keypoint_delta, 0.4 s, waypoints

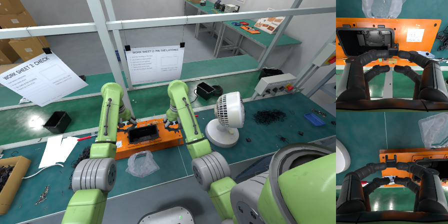R 39 592 411, 0 100 -1, -97 0 -23, 16, tips 18 -17 131, 18 15 132, -18 12 130, -18 -12 130. L -228 607 415, 0 100 -1, -97 0 -24, 16, tips 18 18 131, 18 -15 132, -18 -12 130, -18 12 130. Base. Head -14 49. Camera 1542, 0 75 66, 100 0 0

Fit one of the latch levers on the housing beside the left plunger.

R543500549485499498514500505t500502499i500497498m500500500r500500500 L510540572513500507484500500t500498499i500503498m500501500r500500500 B500500500
